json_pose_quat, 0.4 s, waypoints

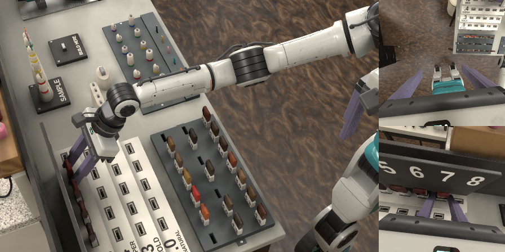R 731 -494 889, 58 -11 -81, -18 -98 0, 43. L 372 12 1297, 0 0 -100, 0 -100 0, 128. Camera 869 206 1991, -33 -48 -81, -83 56 1
{"right": {"position": [0.731, -0.494, 0.889], "rotation": [0.029, 0.947, -0.086, 0.308], "gripper": 0.043}, "left": {"position": [0.372, 0.012, 1.297], "rotation": [0.000, -1.000, 0.000, 0.000], "gripper": 0.128}}

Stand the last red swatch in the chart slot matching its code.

{"right": {"position": [0.649, -0.456, 0.930], "rotation": [0.032, 0.943, -0.085, 0.319]}}
